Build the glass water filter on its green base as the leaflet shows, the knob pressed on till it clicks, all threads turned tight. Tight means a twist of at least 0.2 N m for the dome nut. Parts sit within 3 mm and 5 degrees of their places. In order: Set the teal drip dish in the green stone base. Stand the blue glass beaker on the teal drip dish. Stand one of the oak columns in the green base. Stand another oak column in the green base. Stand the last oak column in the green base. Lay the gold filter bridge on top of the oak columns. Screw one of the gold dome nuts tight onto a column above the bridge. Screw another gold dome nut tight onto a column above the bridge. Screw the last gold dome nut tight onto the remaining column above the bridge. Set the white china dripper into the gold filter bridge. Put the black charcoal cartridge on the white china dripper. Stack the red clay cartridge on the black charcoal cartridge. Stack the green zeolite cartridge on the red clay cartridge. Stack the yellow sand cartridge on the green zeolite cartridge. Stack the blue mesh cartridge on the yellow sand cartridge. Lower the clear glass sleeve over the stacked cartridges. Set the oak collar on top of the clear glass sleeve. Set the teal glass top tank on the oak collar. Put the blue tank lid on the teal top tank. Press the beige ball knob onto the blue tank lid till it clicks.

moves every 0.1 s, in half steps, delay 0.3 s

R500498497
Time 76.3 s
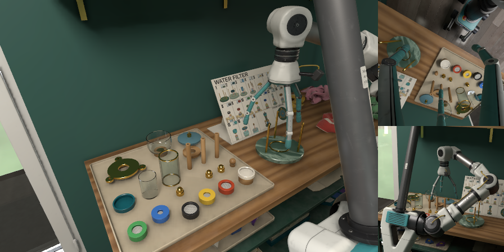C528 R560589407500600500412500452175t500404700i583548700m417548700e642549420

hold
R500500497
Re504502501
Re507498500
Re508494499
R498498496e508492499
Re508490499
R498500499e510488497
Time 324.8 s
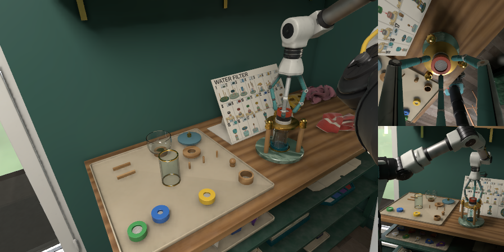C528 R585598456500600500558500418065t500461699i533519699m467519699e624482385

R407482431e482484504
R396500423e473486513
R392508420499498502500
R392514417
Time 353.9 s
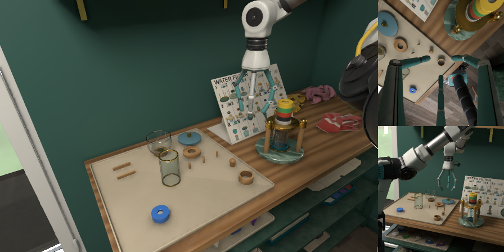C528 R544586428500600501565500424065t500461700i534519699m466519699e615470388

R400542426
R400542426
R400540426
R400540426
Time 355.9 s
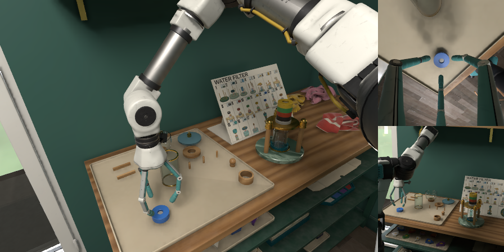C528 R469628375500600501565500424065t500461700i534519699m466519699e523489403

R501498498
hold
hold
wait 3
R505498496
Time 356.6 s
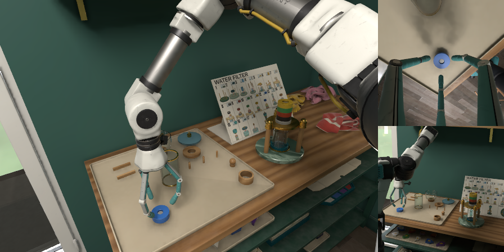C528 R469629375500600500565501424065t500461700i534519699m466519699e523490403

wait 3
R501520498
R503540500t500503500i498499500m502499500
R503550500t500505500i496498500m504498500
R501542498500500500500t500505500
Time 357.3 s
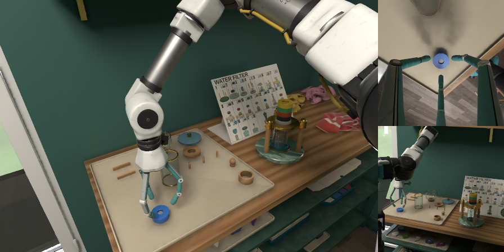C528 R470629375500600500565501424065t500461700i534519699m466519699e523490403

R501524498t500505500i496498500m504498500
R502510497t500505500i496498500m504498500
Rt500505500i496498500m504498500
Rt500505500i496498500m504498500
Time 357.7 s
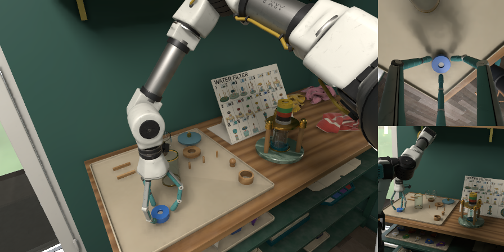C528 R470637375500600500565500424058t500465700i531518699m469518699e519494402

Rt500502500i498498500m502498500
Rt500506498i492495498m508495498
Rt500510497i487492497m513492497
R506496499t500512497i486492496m515491496
R520486510
R543474527
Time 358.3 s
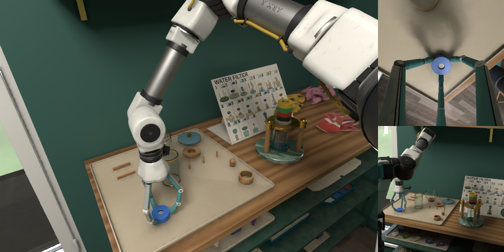C528 R470638375500600500565500424051t500470700i528516699m472516700e518495402

R568458546
R586446559
R596440566
R600440567
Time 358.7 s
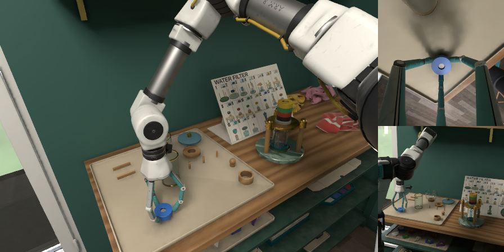C528 R473637377500600500565500424049t500471699i527516699m473516699e521494404

R600440567
R598442565
R598442563e640478502
R600442564e629464484
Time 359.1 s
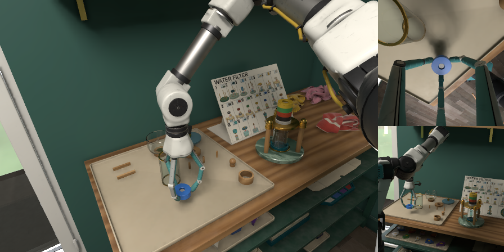C528 R488627388499600500565501424049t500471699i527516699m473516699e545489412

R600438567e621454468
R600438567
R602438568
R602438568
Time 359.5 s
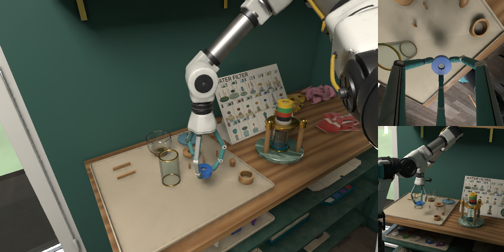C528 R506617400499600500566501424049t500471699i527516699m473516699e572484413

R603438569
R602440568
R602440568
R600440569
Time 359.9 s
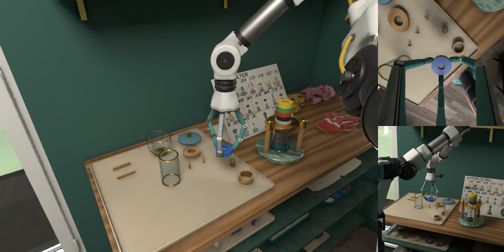C528 R523607413499600500565501424049t500471699i527516699m473516699e592476405

R600438569
R600438569
R602438568
R602440568
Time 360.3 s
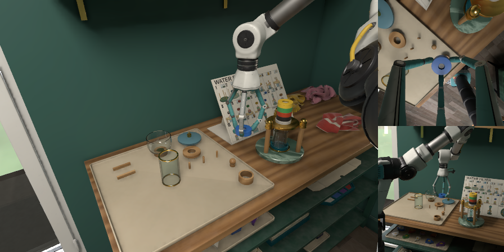C528 R541596425499600500565501424049t500471699i527516699m473516699e609472394

R600440569
R600440569t500509498i485492496m515494496
R597442567
R592448563
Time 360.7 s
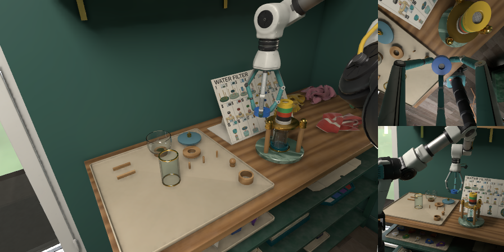C528 R559586438499600500565501424049t500471699i527516699m473515699e620471385

R576476552
R559510541
R535532523
R516538512
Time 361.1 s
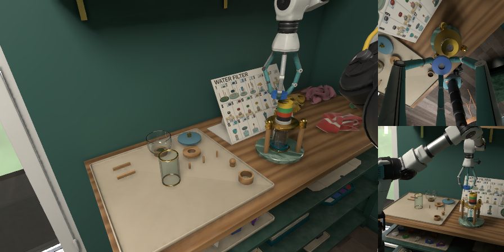C528 R577576450499600500565501424049t500471699i527516699m473516699e627473380

R503526500
R500512497
R498502496i486492496m516495496
hold
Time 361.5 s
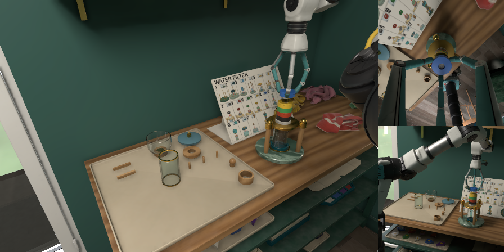C528 R585580456499600500565500424049t500471699i527516699m473516699e629476382

hold
hold
hold
Ri484493496m514493496
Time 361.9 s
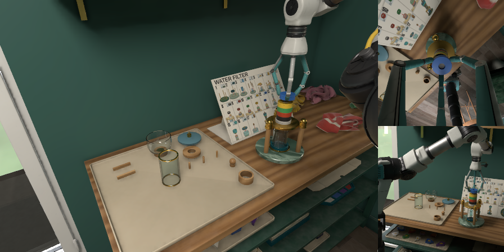C528 R585582456500600500565500424049t500471699i528516699m474517699e629477382

hold
R497498498
hold
hold
R497496498
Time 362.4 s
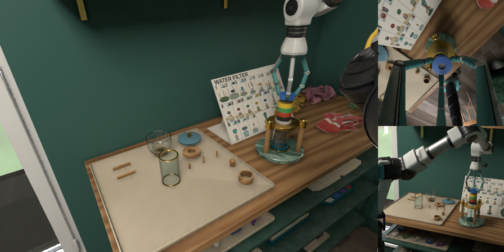C528 R585582456500600500565500424049t500471699i528516699m474516699e629477382

hold
Ri483494496
hold
R498500499
R497502500
R496504499
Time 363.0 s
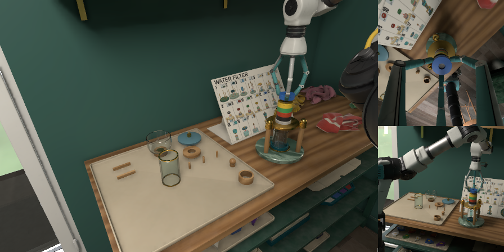C528 R584582456500600500565500424049t500472699i528517699m473516699e628477383

R496506499
R497508498
R500508497
R500510497t500508498m516494496
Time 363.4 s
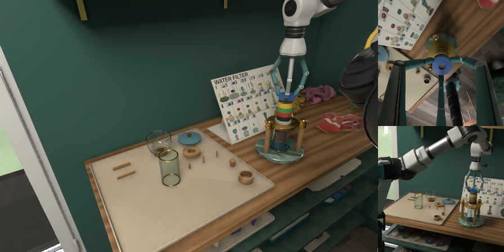C528 R584582456500600500565500424049t500472699i528517699m473516699e628477383

R500508497
hold
hold
R500500497
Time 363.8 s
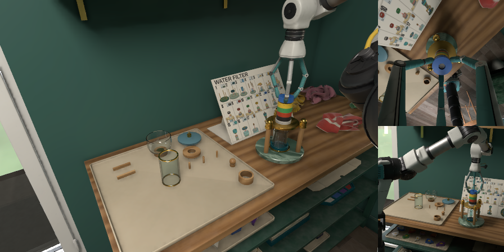C528 R584585456500600500565500424049t500472699i528517699m473517699e628478384

hold
hold
Rt500506499i487494497m512496497
Rt500502500i495498499m505498499
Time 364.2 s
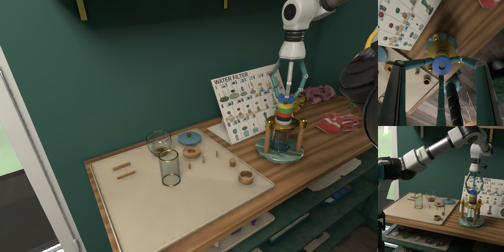C528 R584585456500600500565500424049t500472699i528517699m473517699e628478384

Rt500499500i501500500m499500500
Rt500499500i501501500m499501500
Rt500498500i501501500m499501500
Rt500498500i502501500m498501500
Rt500494500i504502500m496502500
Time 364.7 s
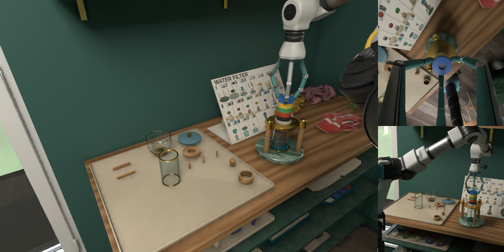C528 R584585456500600500565500424052t500471699i529517699m472517699e628478384

Rt500493500i505502500m495502500
Rt500494500i503501500m497501500
Rm498500500
hold
hold
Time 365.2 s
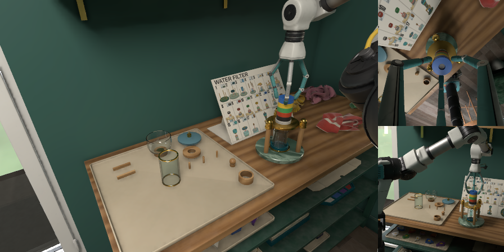C528 R584585456500600500565500424061t500465699i533520699m468519699e628478384

R497470498t500494500i504502500m495503500
R494446495t500491500i507504500m493504500
R472432487
R445438477
R413460466
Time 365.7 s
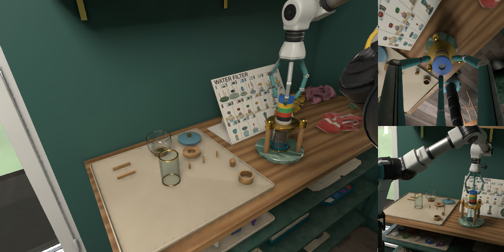C528 R584584456500600500565500424067t500461699i534520699m466520699e628478384

R391482459
R379500452
R374506452
R373510450
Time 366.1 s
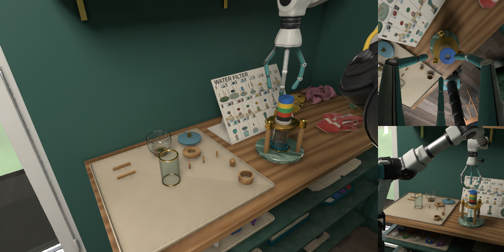C528 R576574453500600501565501424081t500453699i540524699m460523699e625472382

R373514450
R375518450
R377522451
R379526452
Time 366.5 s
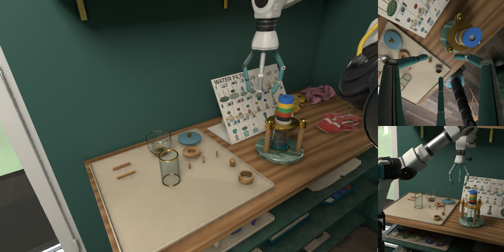C528 R555575445500600500565500424081t500453699i541524699m460523699e616469387

R379530452
R380534451
R380536451
R381538452
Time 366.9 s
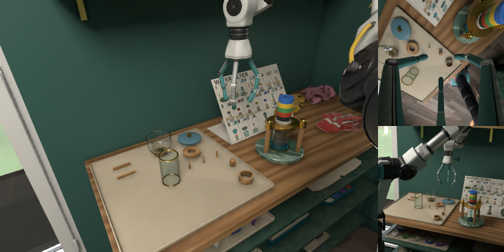C528 R533579437500600500565500424081t500453699i541524699m460523699e603468395

R383540453
R385544454
R385546454
R386546453
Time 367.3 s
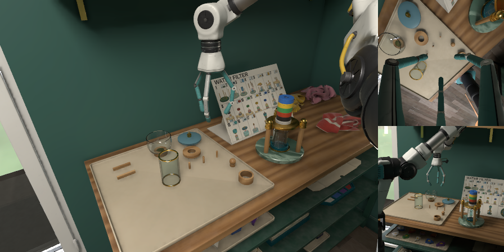C528 R511586429501600500565500424081t500453699i541524699m460523699e586471403

R389544455
R403548460
R423552466
R454548478
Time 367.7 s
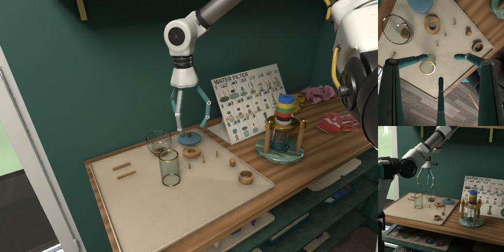C528 R490594422501600500565500424081t500453699i541524699m460523699e565474407

R478540489
R496524495
hold
R502502497
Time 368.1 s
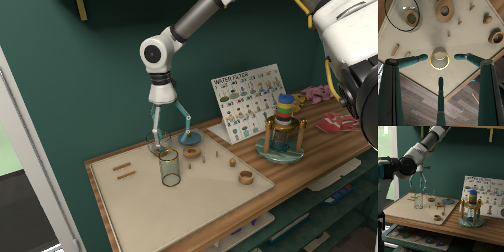C528 R475603416501600500565500424081t500453699i541524699m460523699e548479407

hold
hold
hold
hold
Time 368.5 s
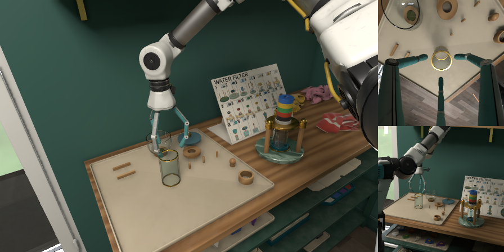C528 R474607416500600500565500424081t500453699i541524699m460523699e547480408

hold
R504496498
R505496496
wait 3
R501516498
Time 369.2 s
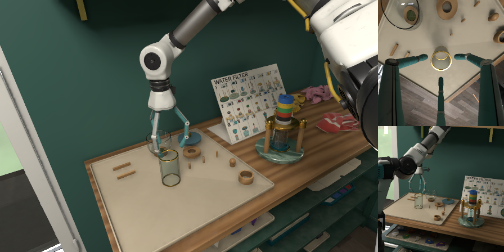C528 R475607416500600500565500424081t500453699i541524699m460523699e547480408

R501536498
R501558498
R501570498
R502572497500500500500
R502564497t500503500i498498500m502499500
